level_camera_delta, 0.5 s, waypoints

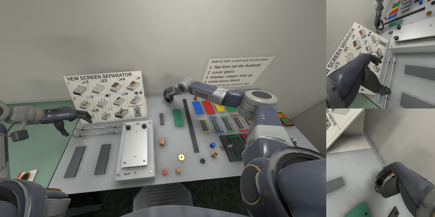R 40 580 531, 0 100 0, -61 0 79, 17, tips 16 31 124, 24 62 126, 6 62 125, -10 40 62, -21 40 56. L -393 449 246, 0 100 0, -69 0 -72, 86, tips 15 4 125, 23 -97 126, 7 -97 125, -10 -40 66, -22 -39 60. Base. Head -6 52. Camera 622, 0 79 62, 100 0 0

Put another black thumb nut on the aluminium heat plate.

R473453406499465500485t501515495i499491497m500491496r500501496l500501497 L500500499500499501499t500500500i500500500m500501500r500500500l500500500 B501500500
